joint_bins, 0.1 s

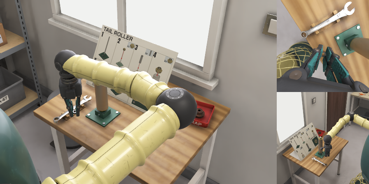R joints 96 -6 86 104 -85 -84 -134, 458 328 96, 1 0 -100, 89 -45 1, 12. Torso joints 515. Camera 115 -625 962, 45 65 -62, 83 -56 1

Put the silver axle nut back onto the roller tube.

133 129 134 126 134 123 120 0 128
